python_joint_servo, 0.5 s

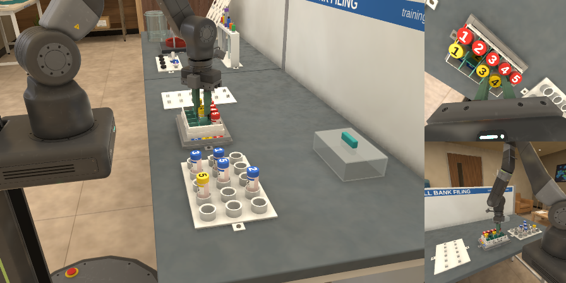R joints -27 42 109 2 28 -20, 425 117 92, -1 2 -100, 71 -70 -2, 26. Torso joints 525. Base. Camera 288 -889 502, 14 88 -46, 98 -18 -3
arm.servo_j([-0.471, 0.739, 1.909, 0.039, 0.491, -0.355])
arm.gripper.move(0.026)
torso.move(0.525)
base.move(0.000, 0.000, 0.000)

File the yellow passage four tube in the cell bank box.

arm.servo_j([-0.472, 0.761, 1.911, 0.038, 0.467, -0.355])
arm.gripper.move(0.021)
